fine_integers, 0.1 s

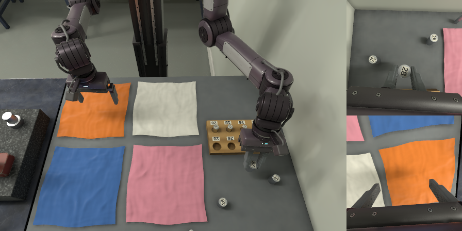R 339 -121 1023, 0 0 -100, 0 -100 0, 110. L 529 388 994, 43 0 -90, 0 -100 0, 27. Base. Camera 727 151 1626, -49 -2 -87, -5 100 1
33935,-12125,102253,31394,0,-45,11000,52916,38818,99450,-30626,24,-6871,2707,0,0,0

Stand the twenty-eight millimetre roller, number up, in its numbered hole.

33902,-12132,102269,31399,1,-21,11000,50171,35879,99549,-30643,33,-6866,1373,6,-2,0
